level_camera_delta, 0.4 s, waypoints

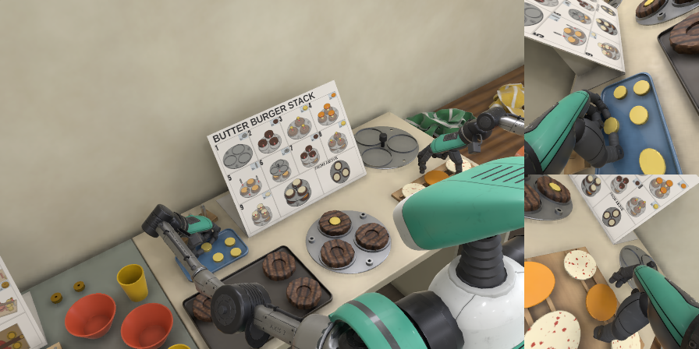R 401 992 1128, 1 100 0, -88 1 47, 80, tips 15 -1 124, 24 94 126, 6 94 125, -10 40 66, -22 39 60. L -266 1040 942, 1 100 0, -61 1 -79, 14, tips 17 -26 105, 18 -66 107, 7 -43 72, -10 -40 64, -21 -39 58. Base. Camera 1038, -7 64 76, 99 11 0

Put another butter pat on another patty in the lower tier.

R500500500500500500501t500500500i500500500m500500500r500500500l500500500 L513477497500498500486t501495499i501506499m500500496r500500496l501499496 B500500500
